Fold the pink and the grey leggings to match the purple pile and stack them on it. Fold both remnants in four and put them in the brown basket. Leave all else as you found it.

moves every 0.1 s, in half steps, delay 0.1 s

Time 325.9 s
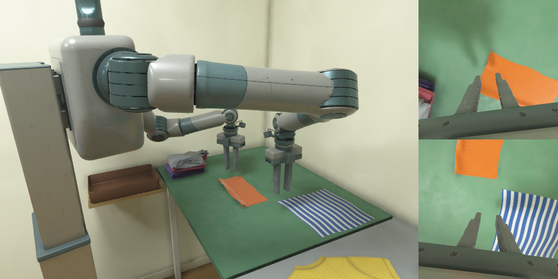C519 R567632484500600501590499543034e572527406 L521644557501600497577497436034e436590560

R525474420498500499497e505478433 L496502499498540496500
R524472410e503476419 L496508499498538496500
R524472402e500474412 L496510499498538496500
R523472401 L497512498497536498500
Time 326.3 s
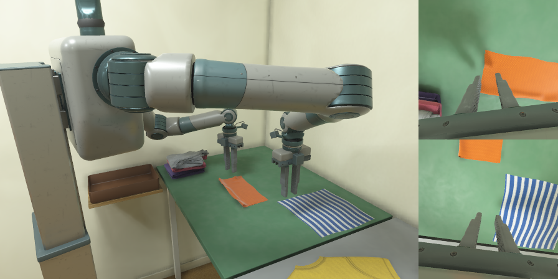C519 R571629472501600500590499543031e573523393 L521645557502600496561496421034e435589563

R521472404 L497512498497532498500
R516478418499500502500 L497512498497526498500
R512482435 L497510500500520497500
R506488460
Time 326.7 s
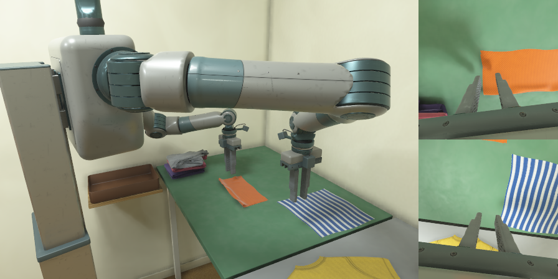C519 R574625458501600500590499543031e572520379 L521647557503600494546494412034e434588564

R502492480
L497500500500504500500
hold
hold
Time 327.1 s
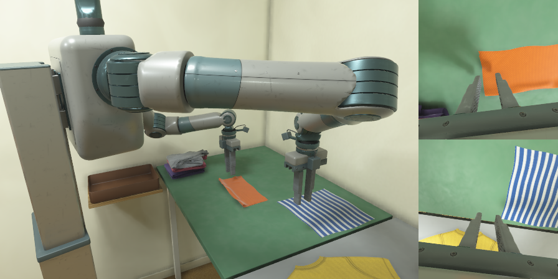C519 R575624454500600500590500543031e571520377 L521647557503600494543494410034e434588564

hold
L498500499
L498512499
L498526499498498499500
L497538498
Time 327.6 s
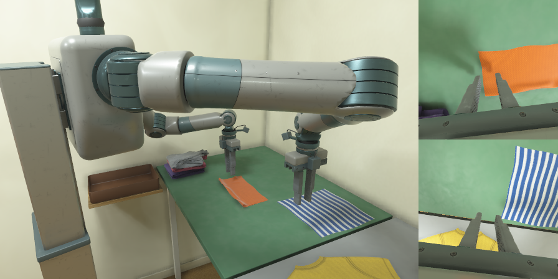C519 R575624454500600500590500543031e571520377 L521648557503600494542494410034e434588563

L497542498
L498534499
L498522499
L498512499
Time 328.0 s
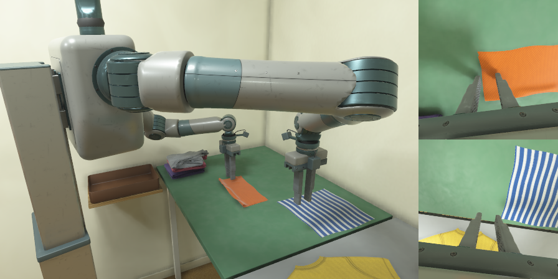C519 R575624454500600500590500543031e571520377 L521655556503600493543493410034e433590562

L498508499
L498508499
L498508499
hold
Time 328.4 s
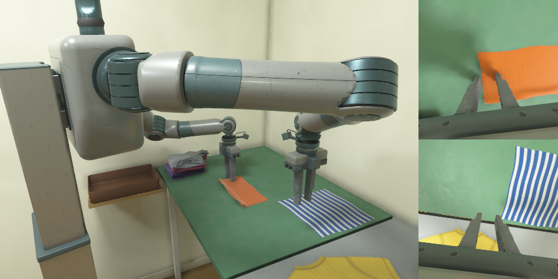C519 R575624454500600500590500543031e571520377 L521656556503600494543493410034e433590561

L498506499
hold
L498504499
hold
hold
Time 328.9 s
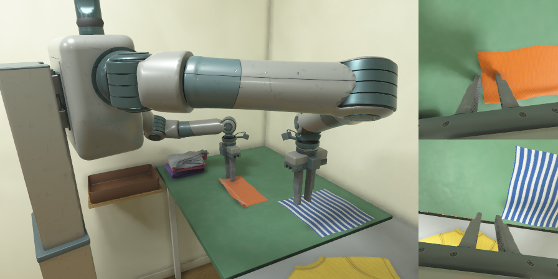C519 R575624454500600500590500543031e571520377 L521656556503600494543494410034e434590561

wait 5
L498504499497502498496
L500504497
L499502494495500497495
L500504493495500497496
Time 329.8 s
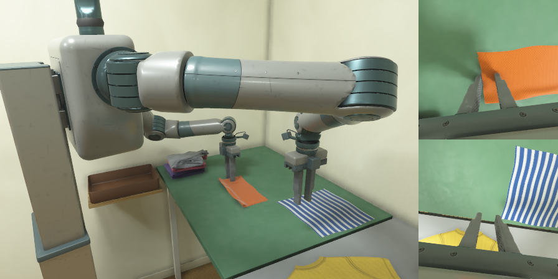C519 R575624454500600500590500543031e571520377 L521656556503600493543492410026e433590561

L501504491495500497496
L501504491
L504502488494500498493
L502502490494500498500
